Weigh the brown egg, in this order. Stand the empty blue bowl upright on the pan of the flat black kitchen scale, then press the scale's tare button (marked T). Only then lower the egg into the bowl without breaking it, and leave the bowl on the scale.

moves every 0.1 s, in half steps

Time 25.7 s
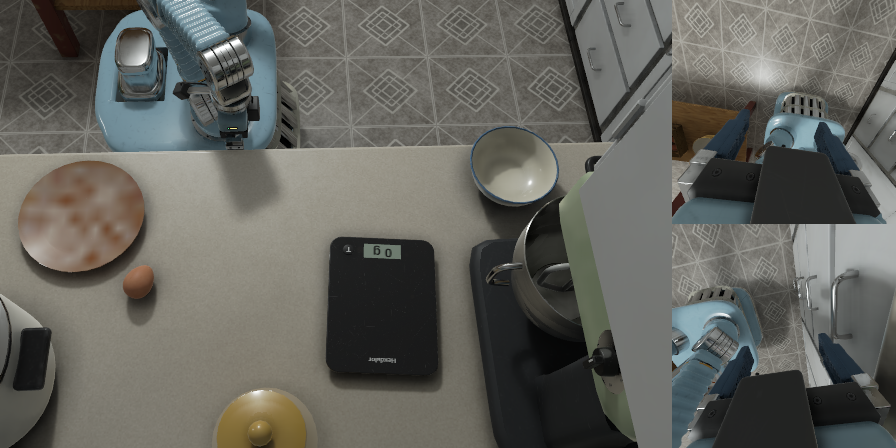C565 R468764414500600500505500400094e429736477 L527757586500600500505500400094e460739596

R498498500 L498498500
R498492500 L498492502
R498478500e500482500 L498480502e500482500
R498462502e500464502 L498462502e500464500
R498448502e500452500 L498446500e502452498
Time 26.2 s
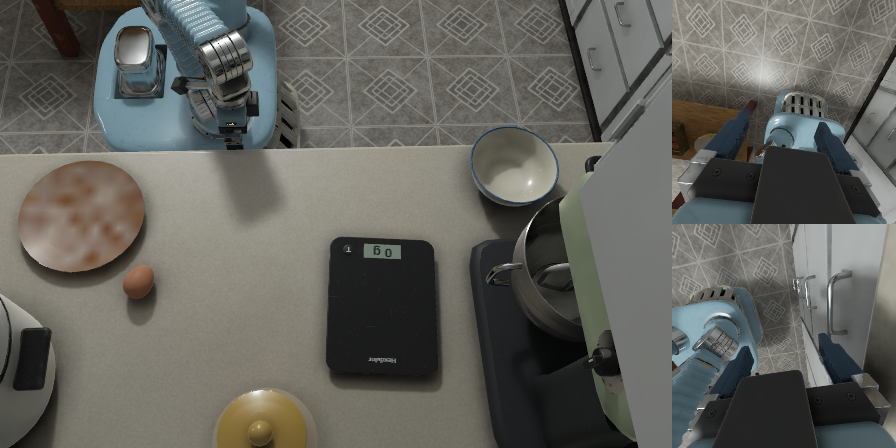C565 R467759414500600500505500400094e430733477 L527752587500600500505500400094e460736596

R498442502e500454496 L500442500e505454493
R500444500e502454496 L500444500e503454492
R500448500e500452498 L498448500e500452498
R498450500e500452500 L498450502e500452504
R498458502e498452504 L498458502e495452509
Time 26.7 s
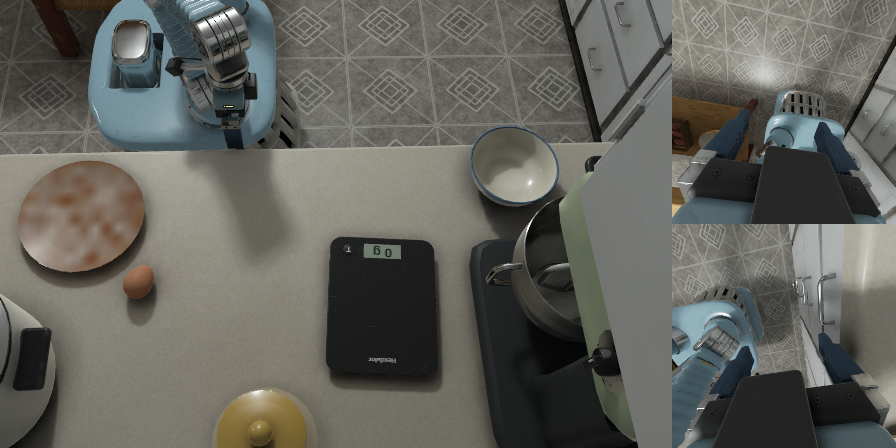C565 R468748414500600500505500400094e430721477 L527740586500600500505500400094e461724595

R498474502e497464506 L498472502e493464509
hold
hold
L498498500
hold
hold
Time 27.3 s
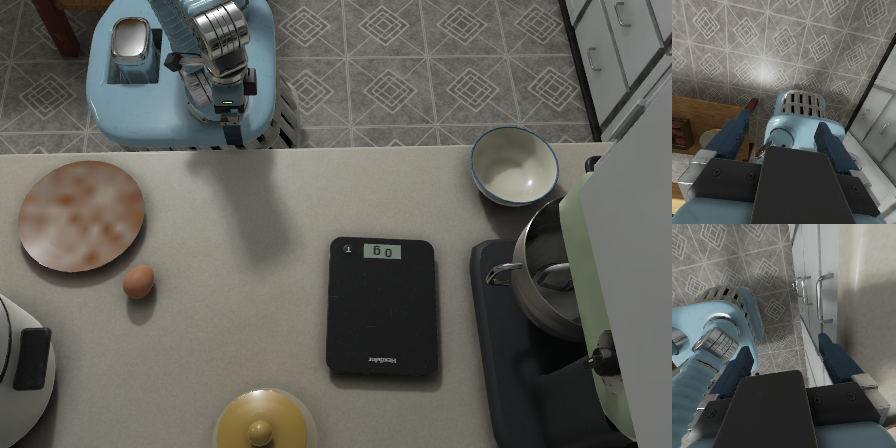C565 R468745414500600500505500400094e429716477 L527737586500600500505500400094e460720596

R502480498499504494460
R511464495497510490460
R529456492496516483460
R548456486497520477468
R567458478497524473500
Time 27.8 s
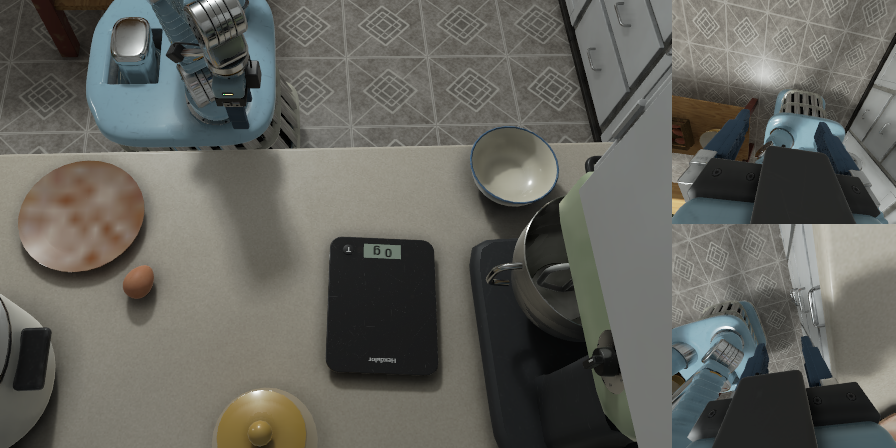C565 R473738413510599497495498400041e431716475 L527737587500600500505500400094e460720596

R578460471495526471500
R589466469494526469500
R593468467494526469500
R597470466496528469500
R599472466496528469500
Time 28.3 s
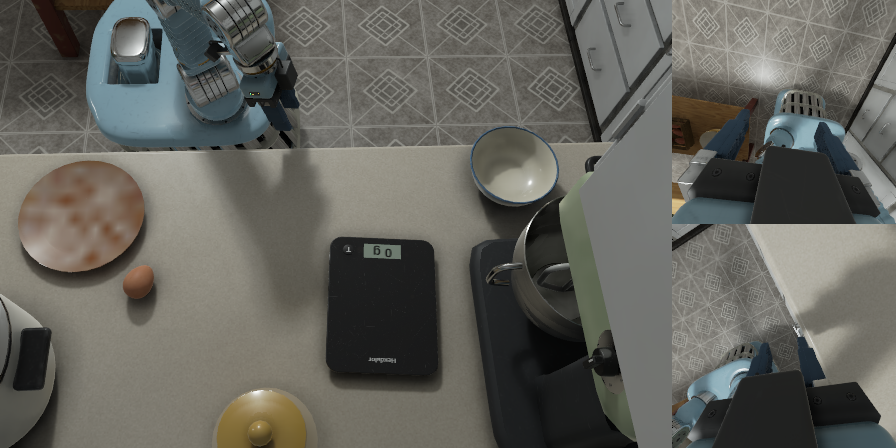C565 R495730405532594489473498404038e437717466 L527737586500600500505500400094e460720596

R601474464494526469500
R603474464494526469500
R603476462494526469500
R605476463494528469500
R603476462494526469500
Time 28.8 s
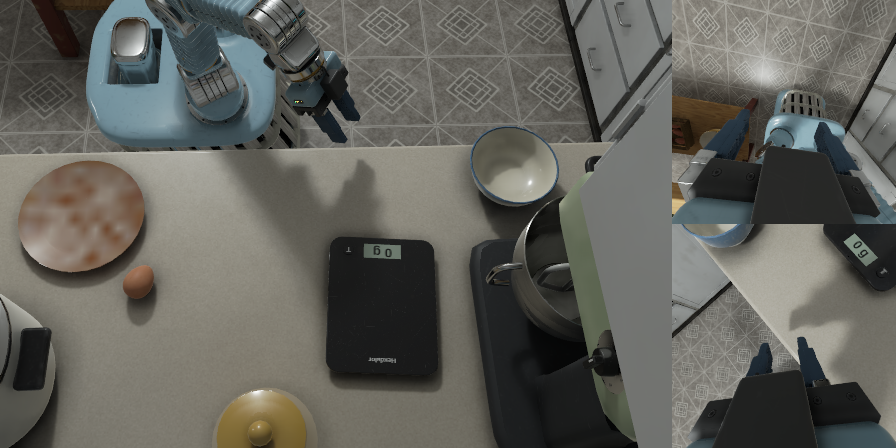C565 R520724396550583476452504413038e444719458 L527737586500600500505500400094e460720596

R605476463494526467500
R604476460494526469500
R604476460494528469500
R604478460494528469500
R602478460494526469500
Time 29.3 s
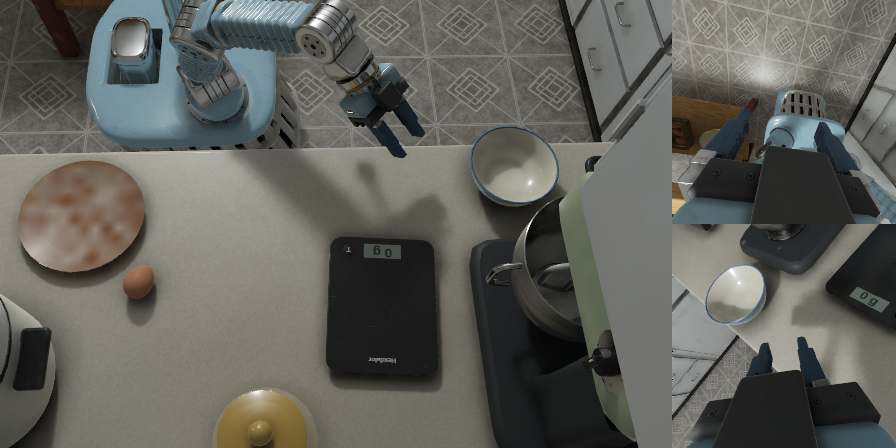C565 R543720387560570462436513424038e454724446 L527737586500600500505500400094e460720596

R600480460492526469500
R596482459494526469500e571540464
R585486466493524473500
R571492466495520477500
R553496476494516483500
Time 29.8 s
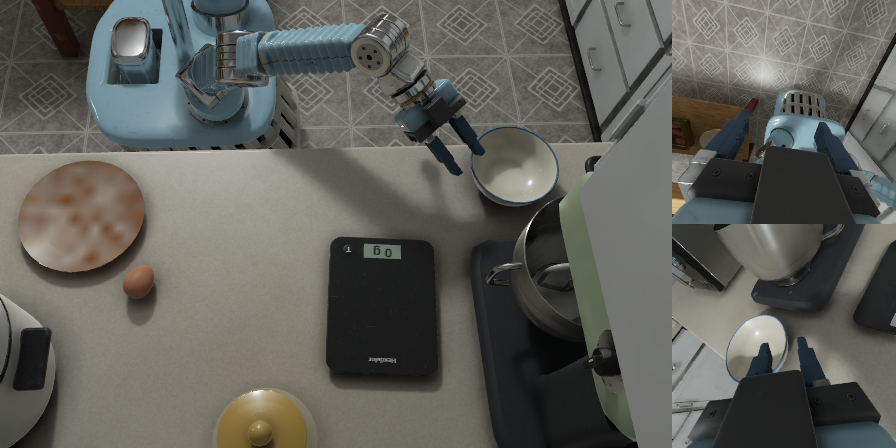C565 R568717376565552445426528439038e472733438 L528737586500600500505500400094e460720596

R535502480496512487500
R520502488497508492500
hold
R502496500
hold
hold
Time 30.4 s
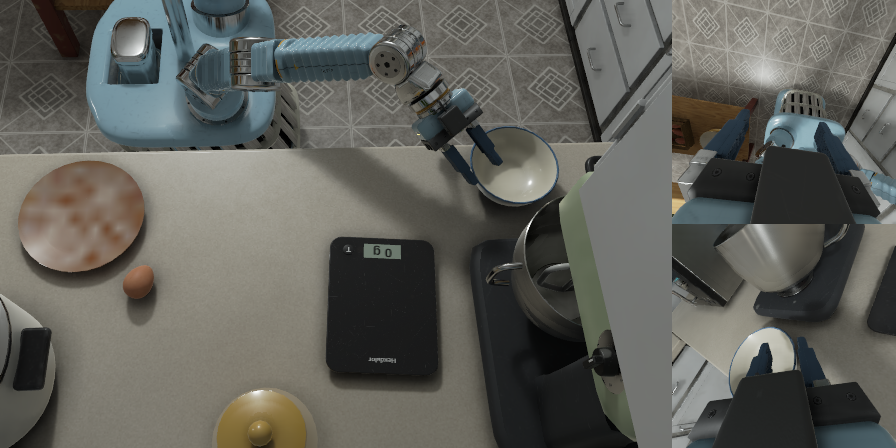C565 R573718373564547440424532443038e476735438 L527737586500600500505500400094e460720596

hold
hold
hold
R496492503
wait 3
R505510495
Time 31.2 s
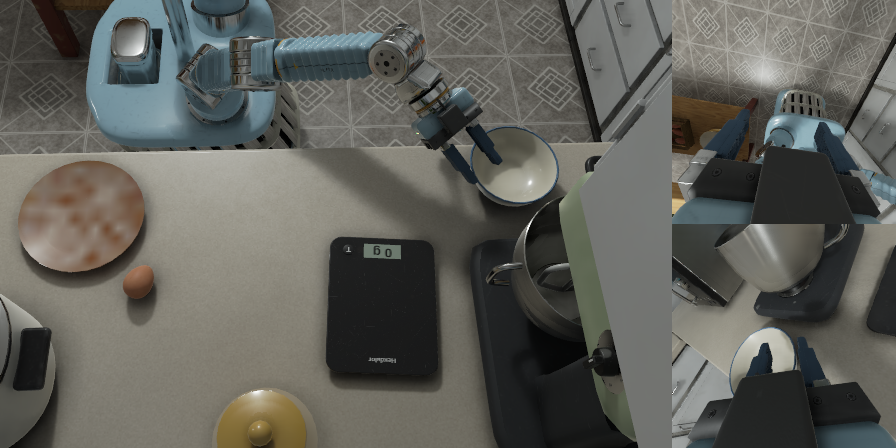C565 R573718373564547440424532443038e476735438 L527737586500600500505500400094e460720596

R512526487
R521542478
R523544477
R521540480
R516528486
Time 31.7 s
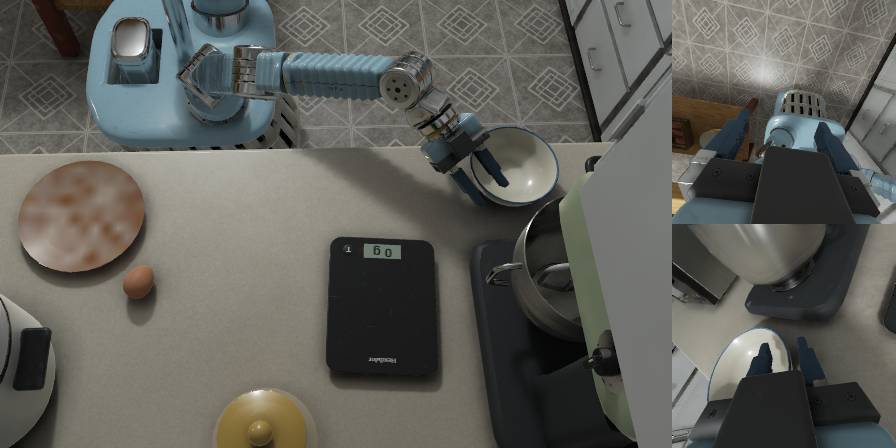C565 R578728368564547440424532443038e477738435 L527737586500600500505500400094e460720596

R507512493
R500502498
R498496502
hold
hold
hold
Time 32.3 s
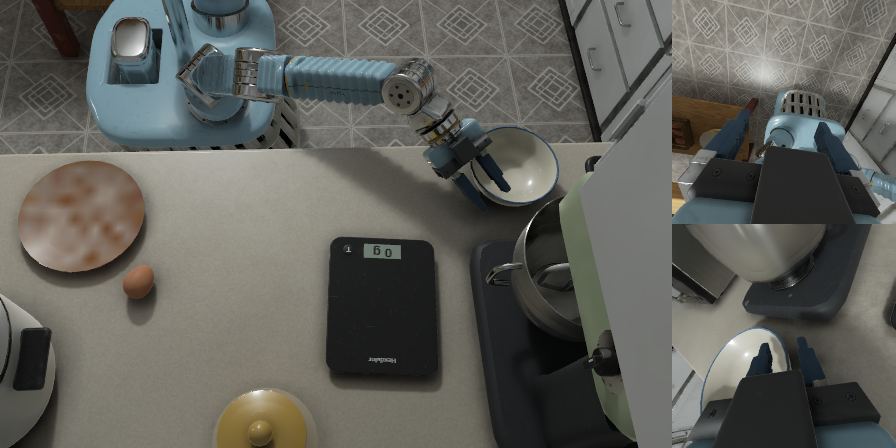C565 R579730367564547440424532443038e478739435 L527737586500600500505500400094e460720596

R498496502500500498462
hold
hold
R498494504
hold
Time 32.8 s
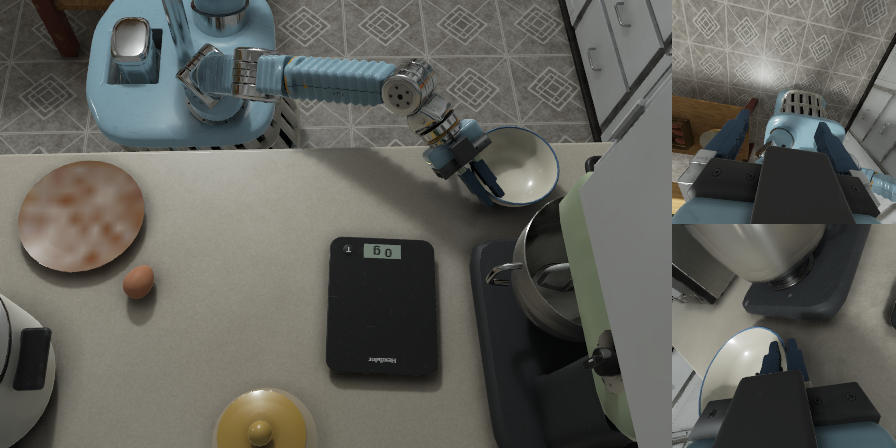C565 R579730367565547440424532443013e477738434 L527737586500600500505500400094e460720596

R498494504500500500500
hold
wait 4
R498492502
hold
hold
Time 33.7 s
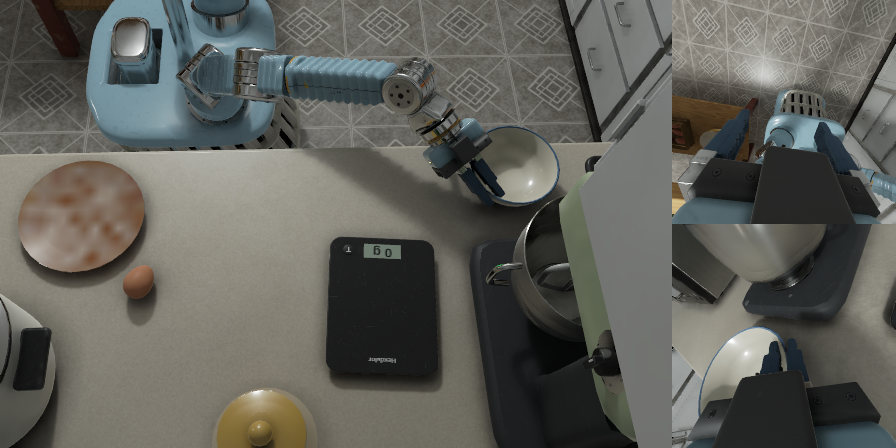C565 R579730367564547440424531443013e478739435 L527737586500600500505500400094e460720596

hold
R489478505500504498500
R479462504499508496500
R456448497497514494500
R436444482497518494500
R413446467499520494500
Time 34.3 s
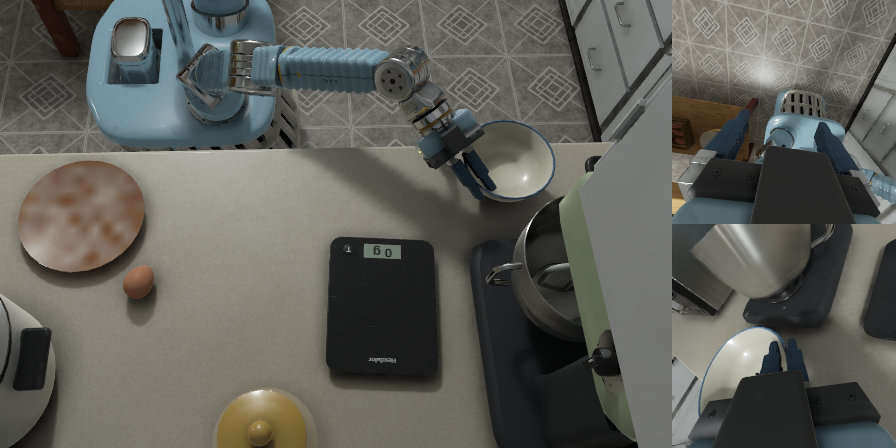C565 R574723367561545435421532448013e475735437 L528737586500600500505500400094e460720596

R403454456499522496500
R393464449498522498500
R392470444500522498500
R394474445500522498500
R394478443500522498500
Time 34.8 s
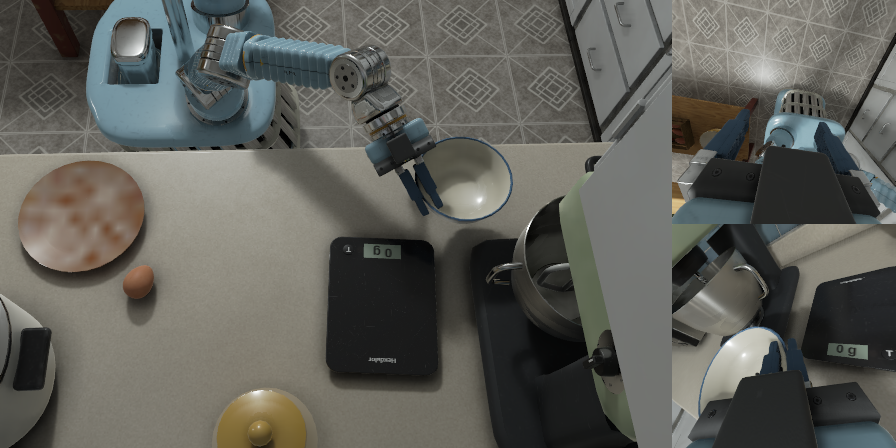C565 R550715355550543424414533462013e463730438 L527737586500600500505500400094e460720596

R394482441500522498500
R395484439502522498500
R397488437502522500500
R401496433502524500500
R410506430502526500500
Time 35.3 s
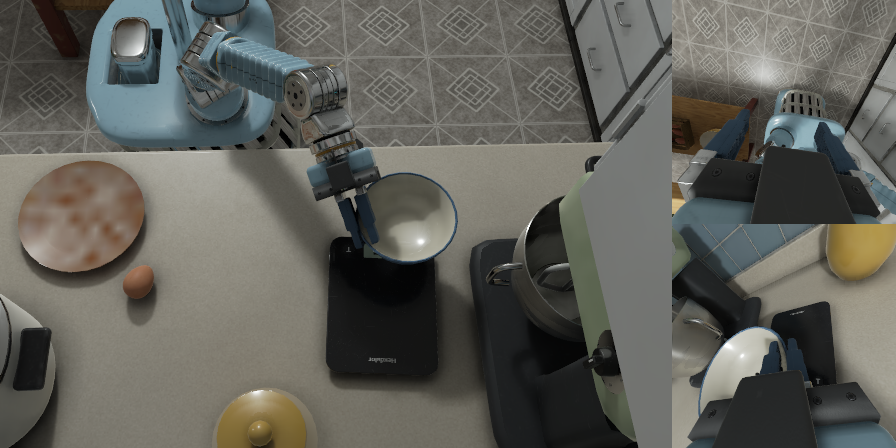C565 R522712337533544416408533481013e458730437 L527737586500600500505500400094e460720596

R423518434502524500500
R445528441504522500500
R468534450504518500500
R490534465504514500500
R501528478502510500500
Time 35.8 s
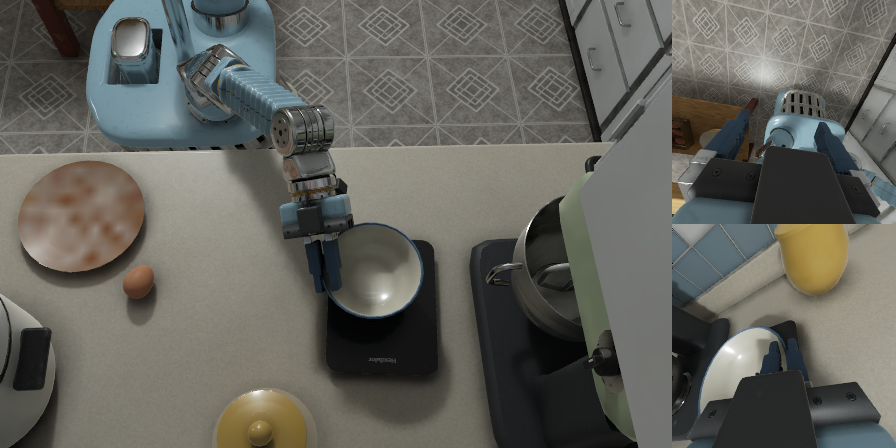C565 R510720323517547413405532498013e463736429 L527737586500600500505500400094e460720596

R501514492
R500502498
hold
hold
R498494502500500498500
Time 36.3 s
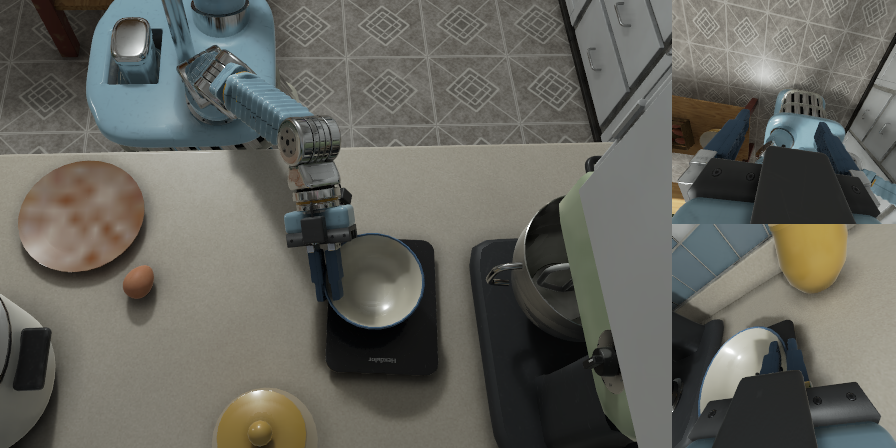C565 R511723321515547413405532501012e464737428 L527737586500600500505500400094e460720597

hold
hold
hold
R502502500
R504508497
R505510495
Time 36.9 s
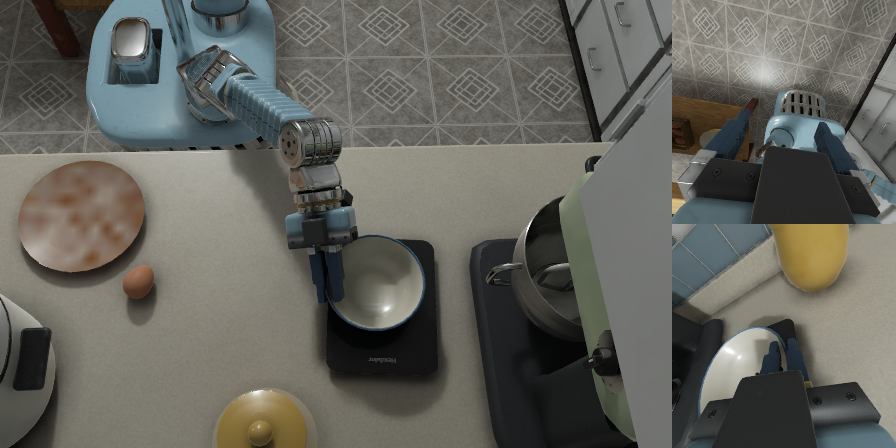C565 R512724321515548413405532501012e464738428 L527737586500600500505500400094e460720596

R502506496
hold
hold
hold
R498496502
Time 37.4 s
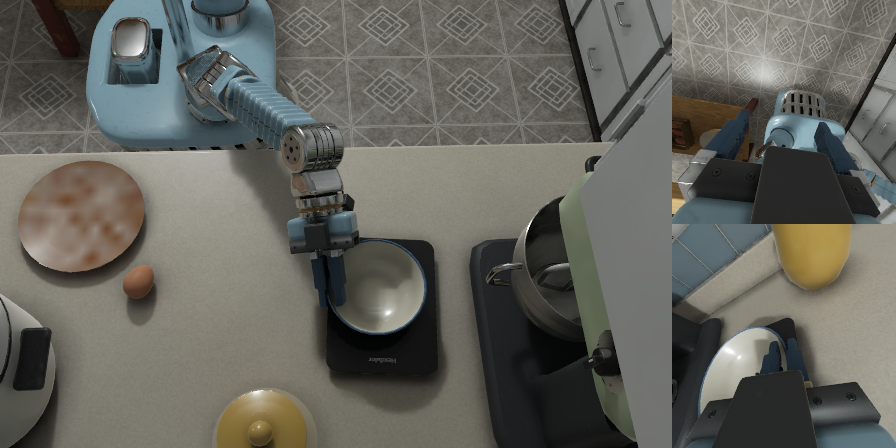C565 R512725320515548413405532501012e464738428 L527737586500600500505500400094e460720596

R498498502
hold
hold
R498498502500500500521
hold
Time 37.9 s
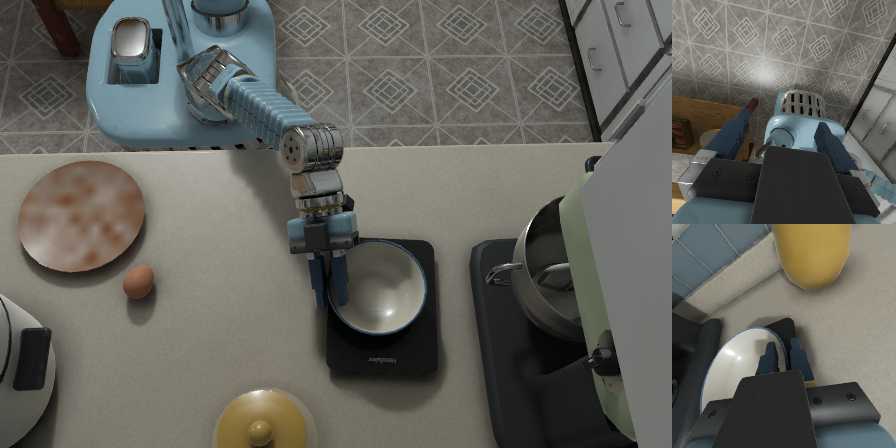C565 R512726320515547413405532501028e463737428 L527737586500600500505500400094e460720596

hold
hold
hold
hold
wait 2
R500496504
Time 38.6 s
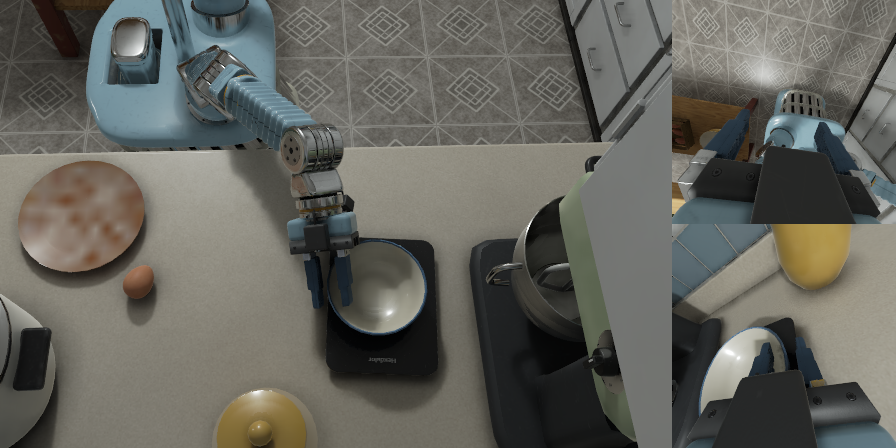C565 R512726320515547413405532501033e463737428 L527737586500600500505500400094e460720596

hold
hold
hold
R494486513500496502500
R492474529500494504500
R490460551499488508500
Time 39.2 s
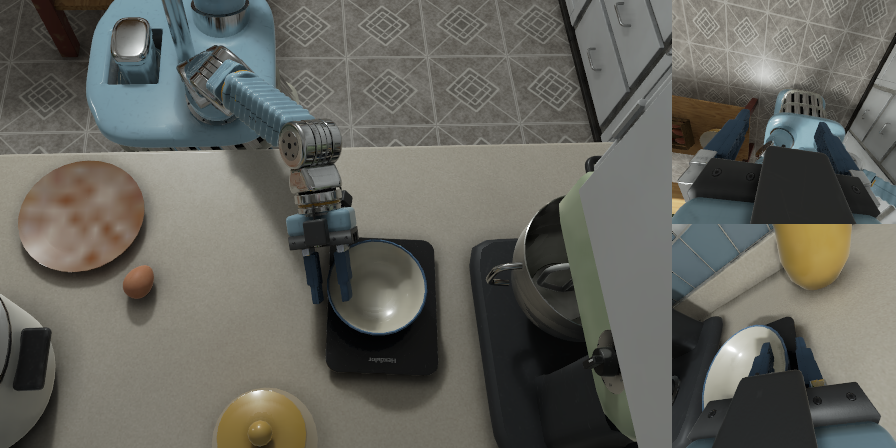C565 R512725321516547413405531499033e462735430 L527737586500600500505500400094e460720596

R490456565499482510500
R493460576498476514500
R499470576498472518500
R508490567498470520500
R513508558498468520500
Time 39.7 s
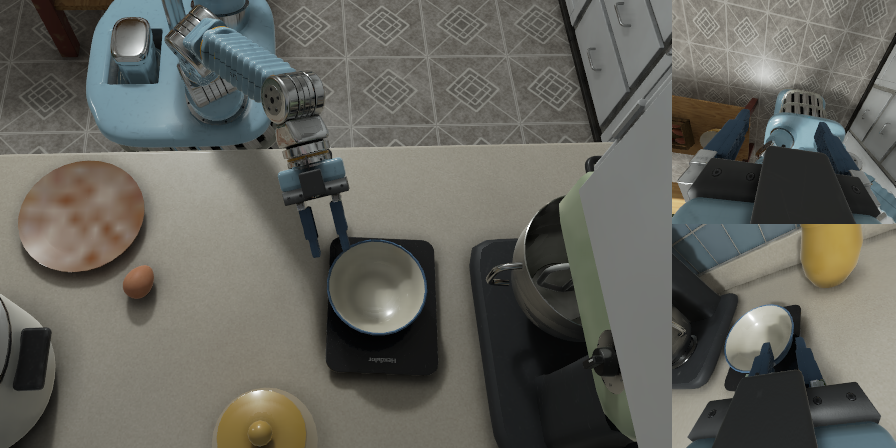C565 R512717339527548417404518479033e451725444 L527737586500600500505500400094e460720596

R514520546498468518500
R513522540498470518500
R512522534498474516500
R509518527498478514500
R505514521501482510500
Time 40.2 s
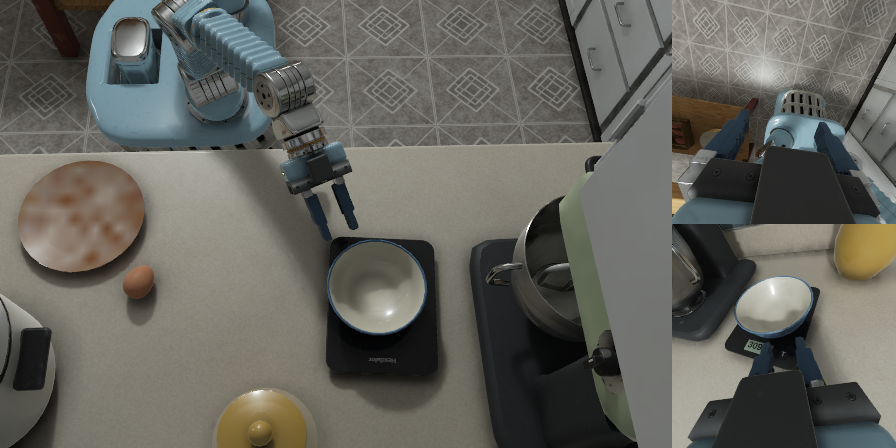C565 R515723348539551424410503456033e446721452 L527737586500600500505500400094e460720596

R504508515501488506500
R501504508500494504500
R499500506500496502500
hold
hold
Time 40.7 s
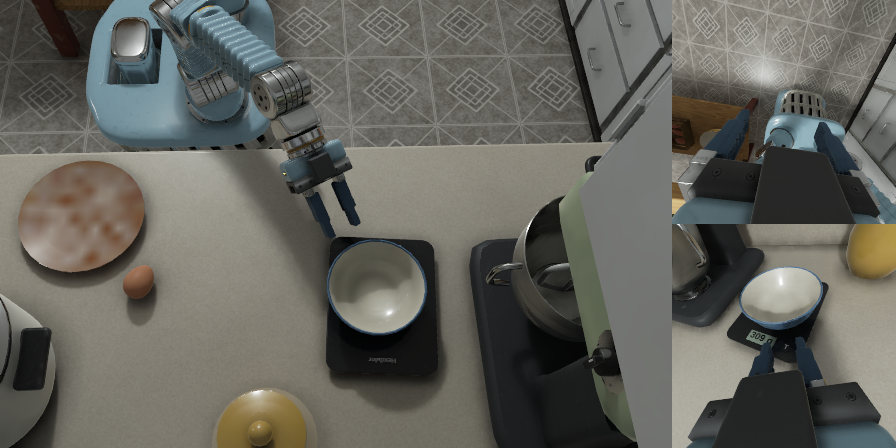C565 R516725350542553426413500451033e445720453 L527737586500600500505500400094e460720596

hold
R508506487500500500466
R515514474
R516524470
R511526477
